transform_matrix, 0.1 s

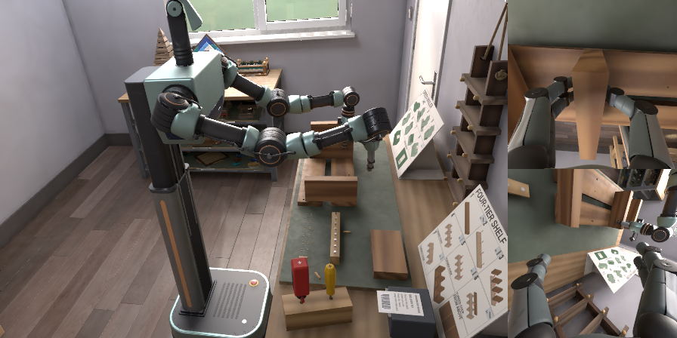R 651 -38 1120, -8 69 -72, -22 69 69, 126, tips 0 -72 145, 12 71 147, -12 71 147. L 587 403 906, -9 3 -100, 1 -100 -3, 26, tips 0 20 144, 12 -23 146, -12 -23 146. Base. Camera 571 -1280 1784, -21 84 -51, 98 19 -10
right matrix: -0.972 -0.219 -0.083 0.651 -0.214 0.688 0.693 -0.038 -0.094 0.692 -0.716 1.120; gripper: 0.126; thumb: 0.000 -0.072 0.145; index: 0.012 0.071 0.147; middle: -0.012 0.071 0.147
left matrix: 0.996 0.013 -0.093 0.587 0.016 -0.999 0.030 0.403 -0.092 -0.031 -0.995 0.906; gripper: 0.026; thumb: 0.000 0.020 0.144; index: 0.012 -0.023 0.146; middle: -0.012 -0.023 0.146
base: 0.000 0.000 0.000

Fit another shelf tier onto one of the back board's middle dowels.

right matrix: -0.973 -0.216 -0.087 0.655 -0.215 0.690 0.691 -0.036 -0.089 0.690 -0.718 1.119; index: 0.012 0.070 0.147; middle: -0.012 0.070 0.147
left matrix: 0.994 0.011 -0.108 0.585 0.013 -1.000 0.024 0.402 -0.108 -0.025 -0.994 0.888; gripper: 0.011; thumb: 0.000 -0.013 0.127; index: 0.012 0.004 0.135; middle: -0.012 0.005 0.135
base: 0.000 0.000 -0.001
